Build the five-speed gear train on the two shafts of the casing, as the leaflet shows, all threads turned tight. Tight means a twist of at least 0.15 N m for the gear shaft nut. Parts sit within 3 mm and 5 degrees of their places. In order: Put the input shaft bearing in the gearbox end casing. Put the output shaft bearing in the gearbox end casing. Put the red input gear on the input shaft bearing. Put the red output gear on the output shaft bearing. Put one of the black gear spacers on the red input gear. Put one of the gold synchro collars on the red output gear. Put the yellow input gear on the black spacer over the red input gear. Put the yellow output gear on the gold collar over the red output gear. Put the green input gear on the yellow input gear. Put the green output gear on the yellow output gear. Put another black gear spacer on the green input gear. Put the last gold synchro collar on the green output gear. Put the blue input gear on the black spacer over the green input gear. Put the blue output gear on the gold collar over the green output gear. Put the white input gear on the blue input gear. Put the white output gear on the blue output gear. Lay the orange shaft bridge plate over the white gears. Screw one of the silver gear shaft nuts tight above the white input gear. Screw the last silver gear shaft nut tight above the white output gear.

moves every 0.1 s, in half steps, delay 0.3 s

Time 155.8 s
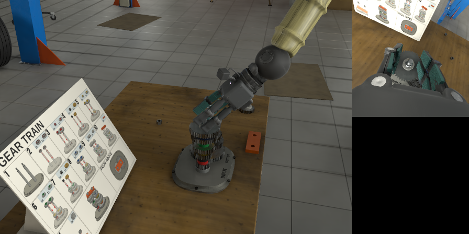C530 R518630473428570503504500600055e629500508

R510488501
R530470500
R555454504
R571448518500504500500e585460504
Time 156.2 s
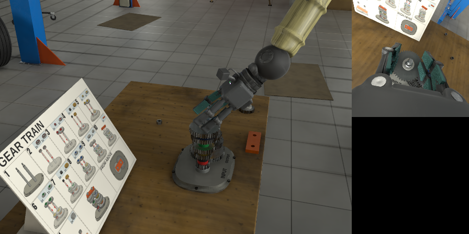C530 R518630473428570503504500600055e629500508

R567466543500514500500
R555500571500524500500
R541526589500528498500
R534536594500530498500
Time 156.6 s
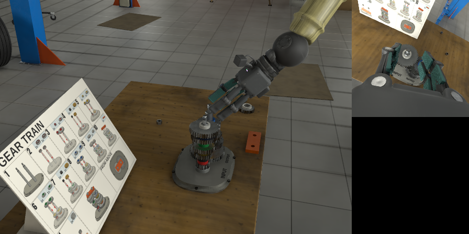C530 R530621476428569504506501600055e643493509

R534538596502532500500
R536540596502532500500e486506518
R534540596502530500500e481506525
R532538598500530500500
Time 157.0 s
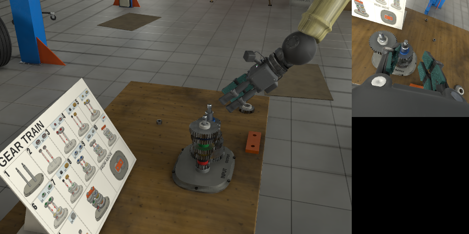C530 R539626494431570518526501596055e648491512

R534538598500530500500
R536538594502530498500
R534538596502532498500
R532538596500532500500e468514529
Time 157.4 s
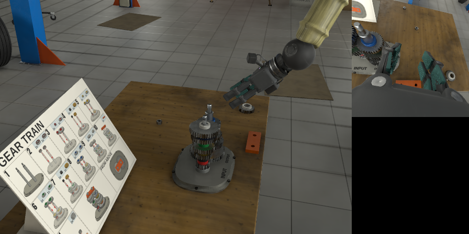C530 R547634515436569533547501588055e645492517

R534540596500530500500e465516535
R534540596502530500500e464518531
R534538594502530500500e466520531
R534538594502530500500e464520533
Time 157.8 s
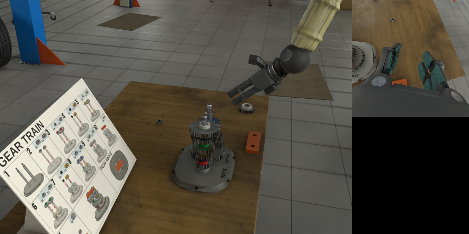C530 R554642535445570546565501576055e639494523

R534538596500532500500e465522537
R536538598500532500500e463524540
R533534588502528500500e467524539
R527530573502522500500
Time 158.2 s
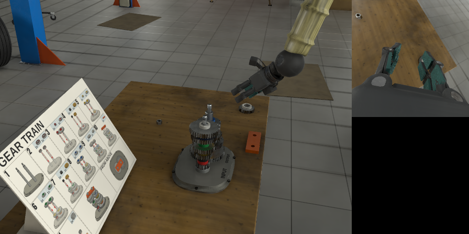C530 R562650556456570557580501560055e632498531

R517520550500516500500
R507508521
R503500504
hold
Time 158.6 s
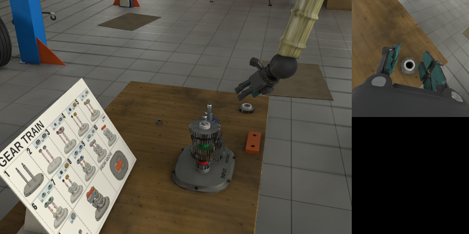C530 R568657573468570564590501544055e626503540

hold
R502518500
R502536498
R500542500
